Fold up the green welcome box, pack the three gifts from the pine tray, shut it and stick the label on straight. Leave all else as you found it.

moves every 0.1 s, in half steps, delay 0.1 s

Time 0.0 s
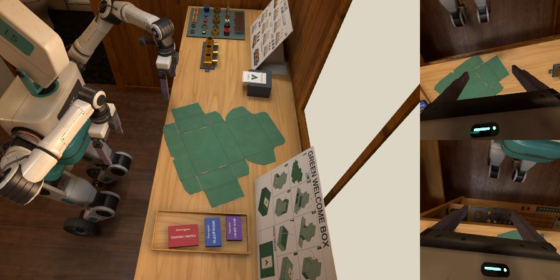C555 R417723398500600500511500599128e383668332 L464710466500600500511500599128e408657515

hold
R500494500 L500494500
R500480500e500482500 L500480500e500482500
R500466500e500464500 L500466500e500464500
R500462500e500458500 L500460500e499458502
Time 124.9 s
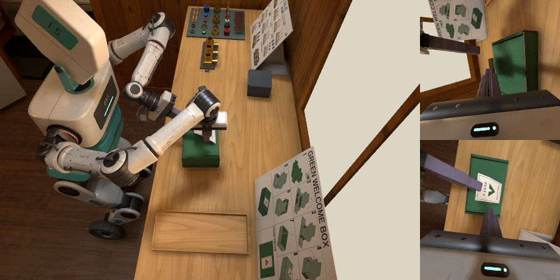C555 R503717406501597524600498502000e443673348 L493719422583554488446584499000e458663500

R512522529496500500500 L479536501
R509526530496500500500 L476540499
R503528529496500500500 L478542500
R494530529496500500500 L485542499
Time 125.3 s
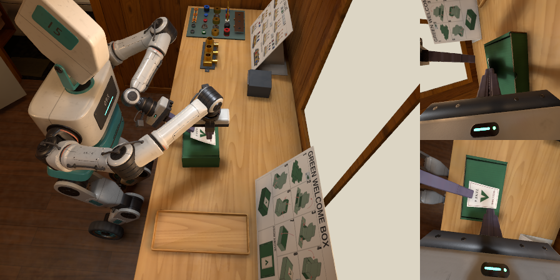C555 R505723413501598520600499502000e446674354 L489728422583554487446584499000e459666497

R488530528494500499500 L491540500
R486528527 L496530500e504508488
R484528526496500500500 L497522501
R483528525496500500500
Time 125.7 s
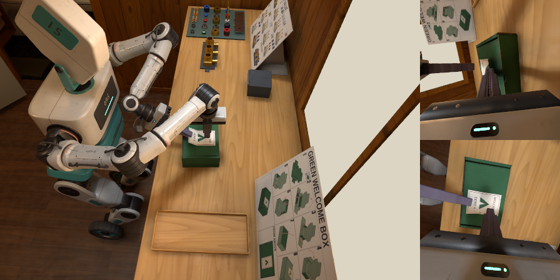C555 R503729419501599517600498502000e447676357 L487735422583554487446584499000e461670493

R484526526496500500500
R492516516
R497506505
hold
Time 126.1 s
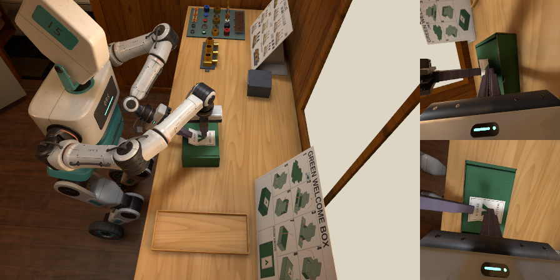C555 R500734423501599514600498502000e448677359 L487736422584553487446584499000e461670493

hold
hold
hold
R496514498498500499500
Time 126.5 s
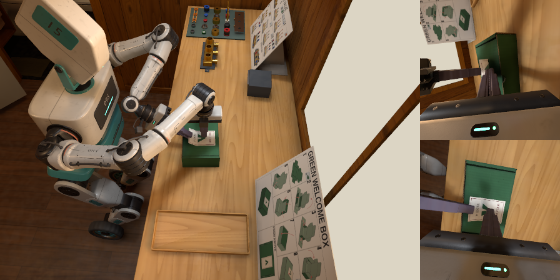C555 R500734423501599514600498502000e448677359 L487736422584553487446584499000e461670493

R494528499496500500500
R493532501496500500500
R493530501496500500500
R496520500
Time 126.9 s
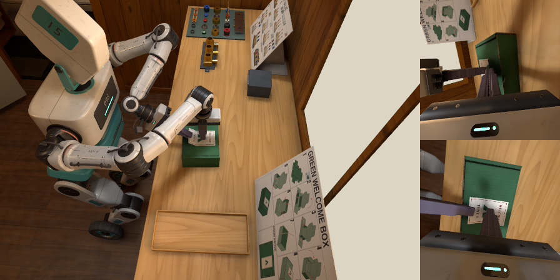C555 R499738423502599512600498502000e449678358 L487736422584553487446584499000e461670493

R496516498 L500502500500500500514
L500500500
L502498501
L502494501
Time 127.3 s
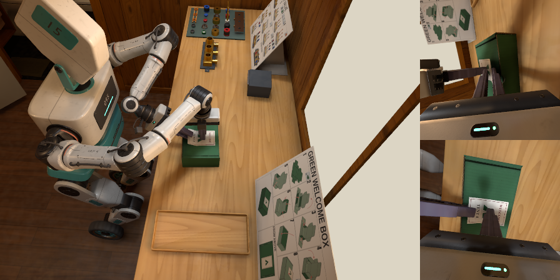C555 R499739423503599511600497502000e449678358 L487736422584553487446584499012e461670493

L500492500501500503500
L482494500499500511500
L466496505499500520504
L470492527499500524500
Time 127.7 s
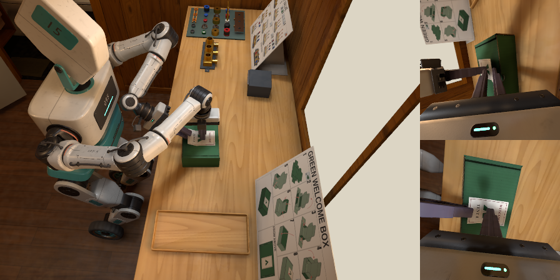C555 R499739423503599511600497502000e449678358 L485735422582556487443582499014e461669494

L482486552500500527504
L491480570499498529500
R498514499 L494478578501498530505
R503496499 L495478580501500530500
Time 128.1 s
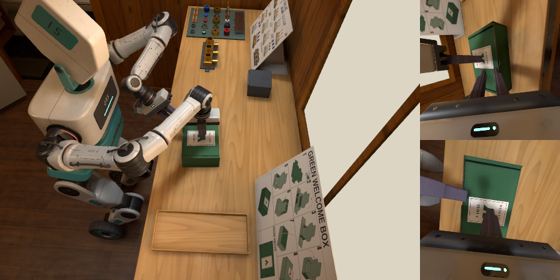C555 R499739423503599511600497502000e449678358 L480731435567573487426568498028e459669510

R512480499 L496478577500500527503
R534482500 L496482565500498522500
R545500501 L496486547500498518500
R533520501 L501494525502500510500
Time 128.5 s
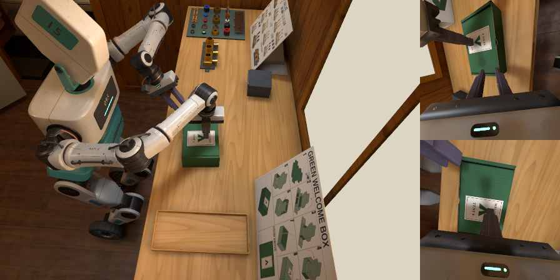C555 R502736423502599511600498502000e449678362 L479727449554583486416554498030e453672532

R512528499 L501498507
R501518498
L500500500500498500500
hold
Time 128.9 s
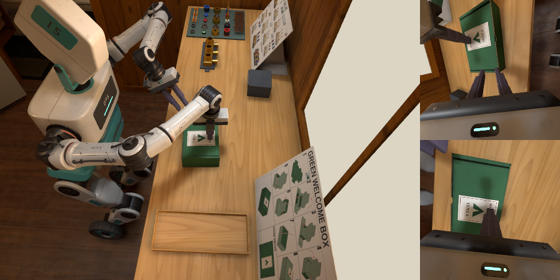C555 R506738423502599511600498502000e451680365 L478726452550585487414550498030e451672536

R498512499
R489496499e496488495
R474480498 Le496494498
R449478499
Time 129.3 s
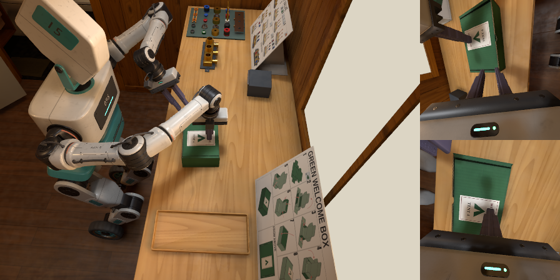C555 R505738423502599510600498502000e450679364 L479726452550586487413550498030e451673536

R427492498
R425504497
R436510498
R460522500
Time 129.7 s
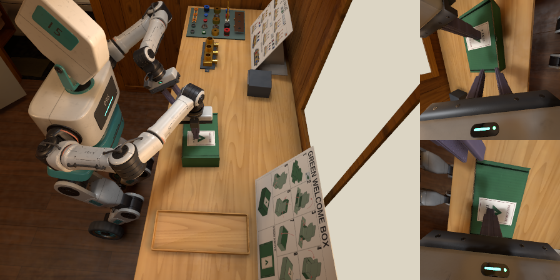C555 R490737422502599511600498502000e446675355 L479726452550586487413550498030e451672536

R487530500
R498522499
R500516500
hold
hold
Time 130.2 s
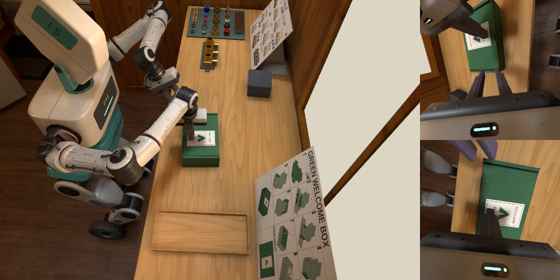C555 R487739422502599511600497502000e446676351 L479726452550586487414550497030e451672536

hold
R500492500 L509494518500500500508
R500468496499500502510 L518486539500500500522
R504450479503500499500 L524474558
R506450458504500500523 L526468567500500500520
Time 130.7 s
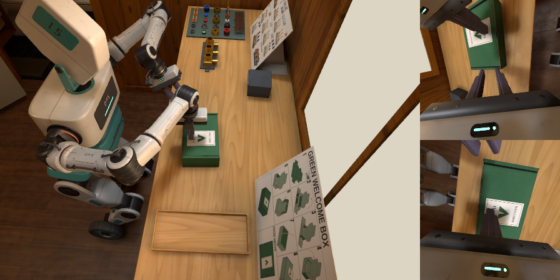C555 R487736422502599510600498502000e445675352 L481725456550586487413550498040e449673540

R510454442504500500500 L523474559
R512458432504500500532 L519482546
R513460426506500501500e472494454 L510490525
R513462423506500501514e472492459
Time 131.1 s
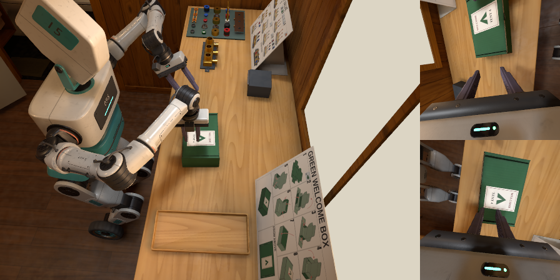C555 R489726410502599514600498502038e441673344 L485719469550586486413550498060e441677551

R512462425506500501500
R511464427506500501508
R510470437504500500500
R508478454
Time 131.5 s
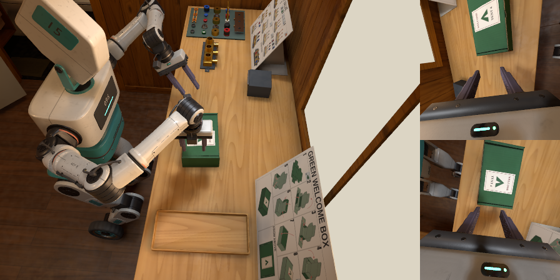C555 R492717394502598519600498502060e435672335 L486718470550586487413550498060e441677551

R503488477500500500500
hold
hold
R502500501500500500500
